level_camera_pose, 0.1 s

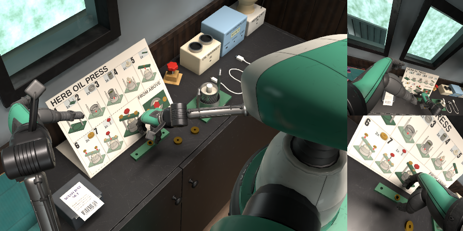R -80 1087 873, -6 100 6, -73 -8 68, 48, tips 15 15 125, 24 78 125, 7 79 125, -10 40 66, -21 39 59. L -242 606 556, 36 55 75, 92 -6 -39, 96, tips 15 12 123, 21 -106 124, 4 -106 125, -13 -107 122, -28 -104 102. Base. Camera 1150, 0 75 66, 100 0 0
R480772468494600506427492568048t500500500i500500500m500500500r500500500l500500500 L439651389536555575592494461096t500500500i500500500m500500500r500500500l500500500 B500500500

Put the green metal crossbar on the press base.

R480776468494600506427492568048m500500501 L440651389
